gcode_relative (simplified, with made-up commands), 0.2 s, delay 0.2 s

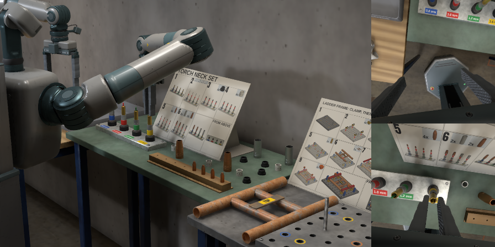R 544 -170 135, 0 0 -100, -30 -95 0, 20. L 384 120 241, 0 0 -100, 0 -100 0, 128. Base. Camera -1234 -1517 757, 80 53 -29, 55 -83 -1

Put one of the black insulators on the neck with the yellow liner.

T1 G91 G1 X-6.5 Y-26.6 Z17.8 A0.1 B0.5 C-1.7 S36.0
T2 G91 G1 X0.1 Y0.5 Z-0.1
